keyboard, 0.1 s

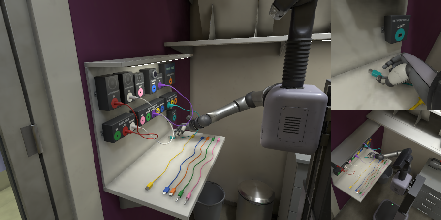R 45 501 1115, -75 64 -17, -22 0 98, 14, tips 12 21 104, 13 59 106, 5 36 63, -8 34 55. Base. Camera 534, -1 30 96, 100 4 0

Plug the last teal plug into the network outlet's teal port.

> a2 f6
